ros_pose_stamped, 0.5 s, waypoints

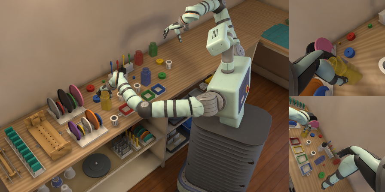R 425 -84 415, 0 -1 -100, 100 0 0, 81, tips 13 -10 103, 18 89 104, 3 90 105. L 710 235 96, -1 0 -100, -98 -19 0, 50, tips 13 -9 104, 20 -72 105, 5 -72 105. Base. Camera -126 1331 1361, 34 -65 -68, -89 -46 0
right_pose: {position: {x: 0.4246, y: -0.0835, z: 0.4150}, orientation: {x: 0.706, y: 0.708, z: -0.003, w: 0.001}}
right_gripper: {position: 0.0806}
right_thumb: {thumb_x: 0.0126, thumb_y: -0.0103, thumb_z: 0.1033}
right_index: {index_x: 0.0178, index_y: 0.0890, index_z: 0.1043}
right_middle: {middle_x: 0.0034, middle_y: 0.0896, middle_z: 0.1053}
left_pose: {position: {x: 0.7100, y: 0.2347, z: 0.0957}, orientation: {x: 0.771, y: -0.637, z: -0.003, w: 0.000}}
left_gripper: {position: 0.0504}
left_thumb: {thumb_x: 0.0132, thumb_y: -0.0087, thumb_z: 0.1045}
left_index: {index_x: 0.0196, index_y: -0.0717, index_z: 0.1054}
left_middle: {middle_x: 0.0053, middle_y: -0.0717, middle_z: 0.1048}
base: {forward: 0.0000, left: 0.0000, turn_left: 0.000}

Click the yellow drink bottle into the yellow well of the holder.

right_pose: {position: {x: 0.4246, y: -0.0835, z: 0.4151}, orientation: {x: 0.706, y: 0.708, z: -0.003, w: 0.001}}
left_pose: {position: {x: 0.6782, y: 0.2096, z: 0.1656}, orientation: {x: 0.734, y: -0.679, z: -0.003, w: 0.001}}
left_gripper: {position: 0.0358}
left_thumb: {thumb_x: 0.0149, thumb_y: -0.0342, thumb_z: 0.0996}
left_index: {index_x: 0.0188, index_y: -0.0586, index_z: 0.1045}
left_middle: {middle_x: 0.0053, middle_y: -0.0576, middle_z: 0.1028}
base: {forward: -0.0001, left: -0.0002, turn_left: 0.001}
